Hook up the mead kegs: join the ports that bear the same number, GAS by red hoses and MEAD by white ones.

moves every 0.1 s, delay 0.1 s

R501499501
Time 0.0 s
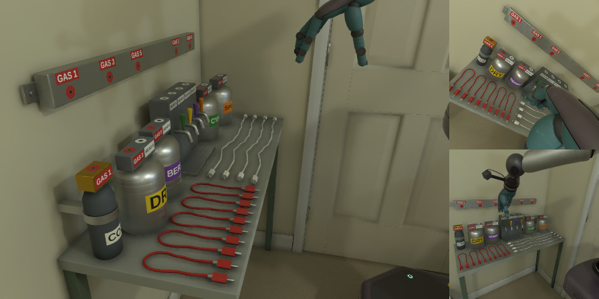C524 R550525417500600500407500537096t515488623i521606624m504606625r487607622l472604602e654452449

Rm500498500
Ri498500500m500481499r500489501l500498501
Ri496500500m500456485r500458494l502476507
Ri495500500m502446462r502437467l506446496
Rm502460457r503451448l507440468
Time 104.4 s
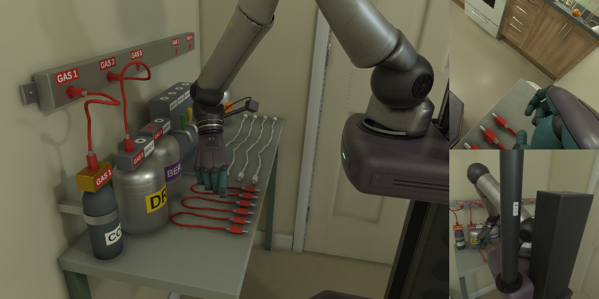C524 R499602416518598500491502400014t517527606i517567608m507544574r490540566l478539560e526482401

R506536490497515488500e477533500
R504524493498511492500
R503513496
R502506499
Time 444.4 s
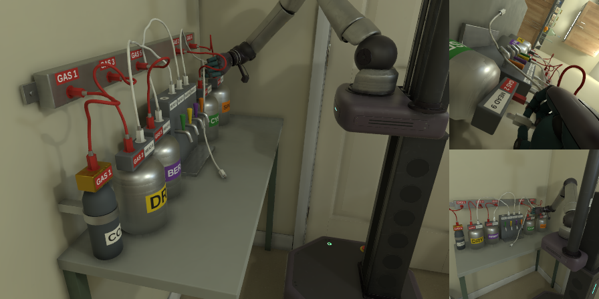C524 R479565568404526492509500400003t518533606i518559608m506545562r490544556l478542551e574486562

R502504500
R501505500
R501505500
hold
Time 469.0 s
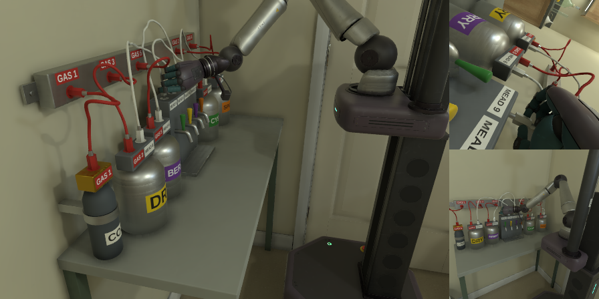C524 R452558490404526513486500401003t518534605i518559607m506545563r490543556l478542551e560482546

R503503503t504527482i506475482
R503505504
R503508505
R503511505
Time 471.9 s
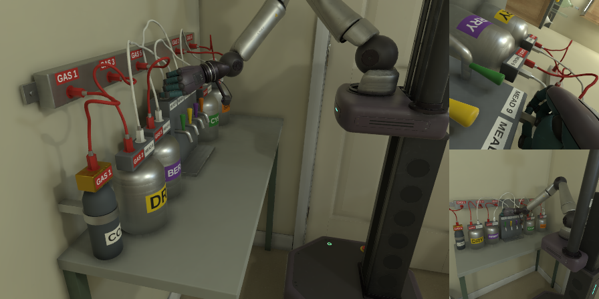C524 R453562492404525513486499401000t514540603i517564609m506545563r490543556l478542551e559485548

R502506502
R502503499
R503500497
R503498495
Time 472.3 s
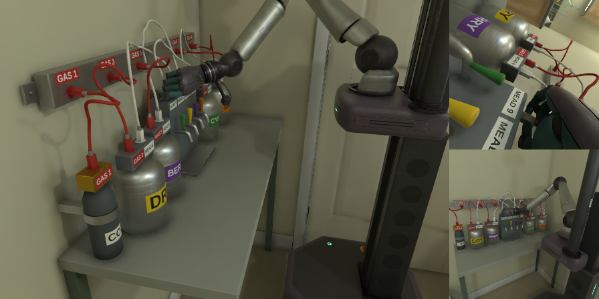C524 R453562492404526513486499401000t515540603i517564609m506545563r490543556l478542551e559485548

R502497496
R502496496
hold
hold
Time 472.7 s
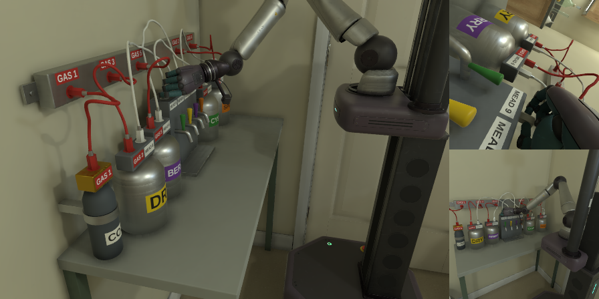C524 R453561492404526514486500401000t516539603i518563609m506545563r490543556l478542551e559484547

hold
Rt502512493i503483491
R502498498t500501500i500499500
Rt500498500i499502500
R501499500t500497501i499504499
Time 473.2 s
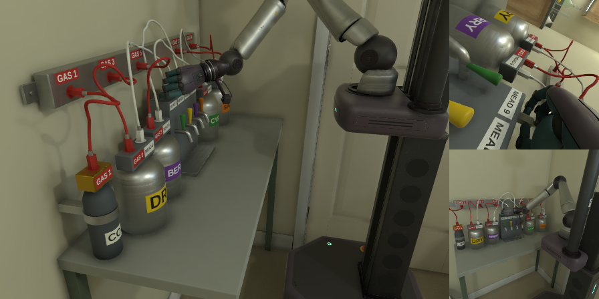C524 R453561491404526513486500401002t516537604i520562610m506545563r490543556l478542551e559483546

R501499501t500493500i499506498m500499503r500499502l500499501
R503499501t500491501m500499506r500497503l501498505
R509498501t501492502i499502499m500500506r500498506l500499504
R518496500i500499500m500500506r500499504l501498504
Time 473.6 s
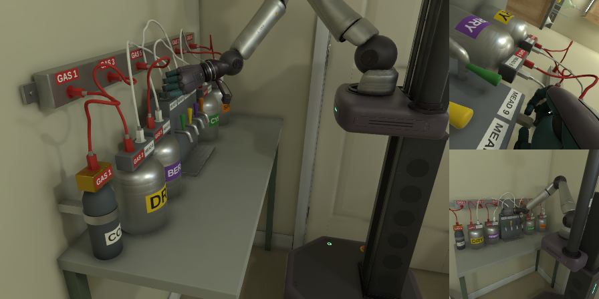C524 R453561491404526513486500401011t516530605i518569608m506544566r490541557l478540552e559483547

R531494499t501496502m500499505l501499504
R544493497i500499500m500499504r500500502l501500504
R556493493r500500502
R563493490t500501500r500500502l500500502
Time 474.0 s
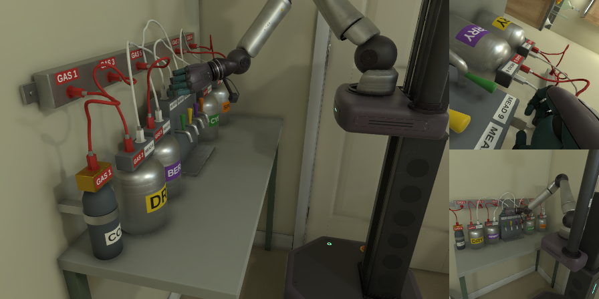C524 R460560490404526513486500401015t517525607i517568608m506543573r490540562l479539558e563479546

R566494490m500500501r500500502
R564494490r500500502
R555496492r500500502
R542497494
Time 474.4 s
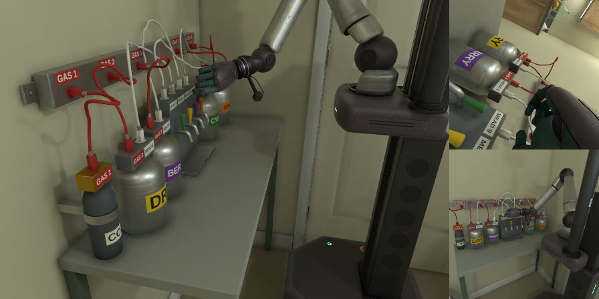C524 R479558487404526513486500401014t517526607i517568608m506543574r490540565l478539560e572470542

R526498496
hold
hold
R503499500
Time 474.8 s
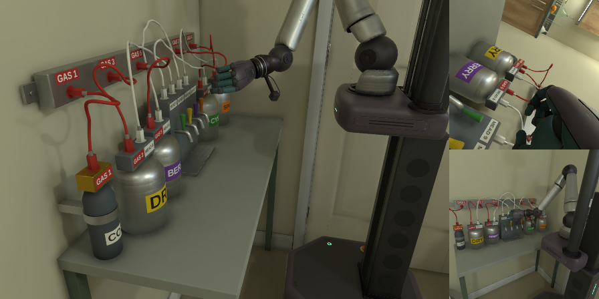C524 R490557485404526513486500401014t517526607i517568608m506543574r490540566l478539560e576466539

hold
hold
R504498499500500499500t499494500i499506500
R506496497500500498500t498485505i498516508
R509494495499500497500t497484510i498514509
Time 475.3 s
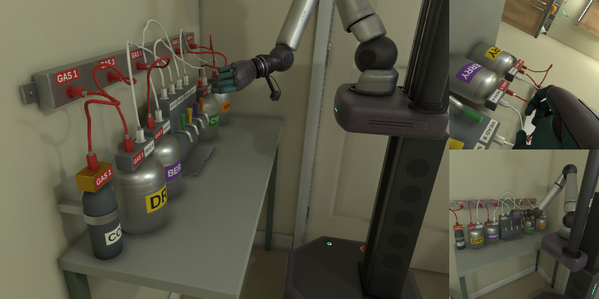C524 R490557485404526513486500401016t517525607i517569608m506543574r490540566l478539560e577466539

R511492493499500497500i499510507
R512491492499500496500
R513491492499500496500t500498501i500502501
R513491492499500496500
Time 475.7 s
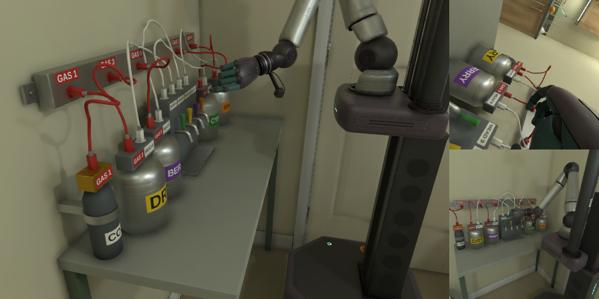C524 R493555483405529513486500401040t514509617i515585618m506543574r490540566l478539560e580463536

R513491492499500496500
R513491492499500496500
R513491491499500496500
R513492492499500496500
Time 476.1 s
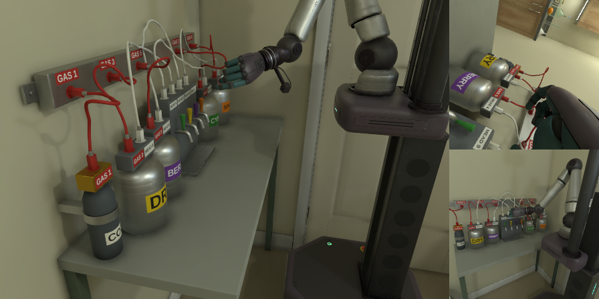C524 R496553480407534513486499401041t515508617i515585618m506543574r490540566l478539560e586459531

R512492493499500496500
R510493494
R508495496499500497500
R505497497
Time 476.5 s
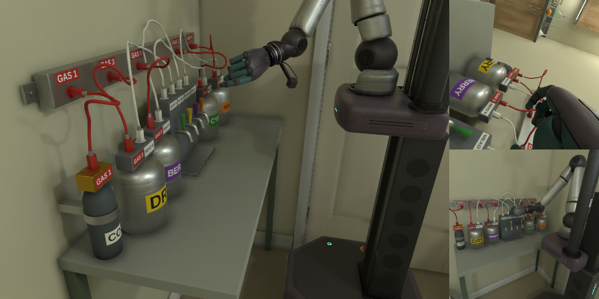C524 R500550477408538512486499401041t515508617i515585618m506543574r490540566l478539560e592456527

hold
hold
hold
hold
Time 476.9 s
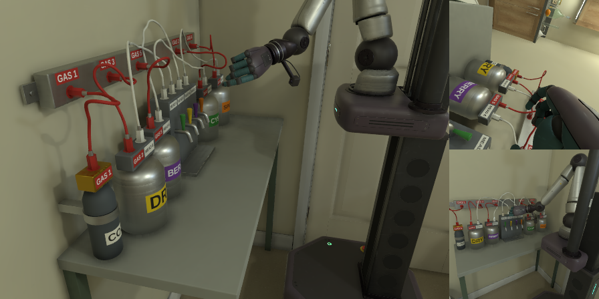C524 R501550477409539512486498401041t515508617i515585618m506543574r490540566l478539560e593455525

hold
hold
hold
hold
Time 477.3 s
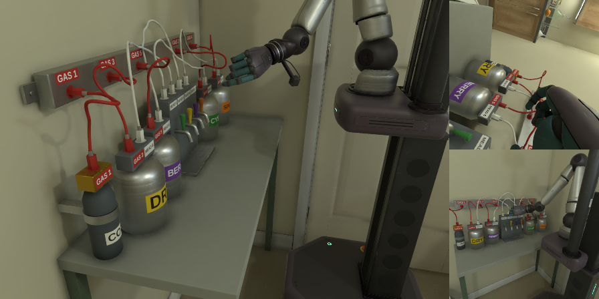C524 R501550477409539512486498401041t515508617i515585618m506543574r490540566l478539560e593455525

hold
hold
hold
hold
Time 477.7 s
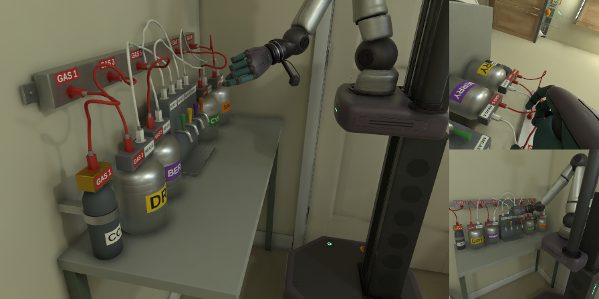C524 R501550477409539512486498401041t515508617i515585618m506543574r490540566l478539560e593455525

done
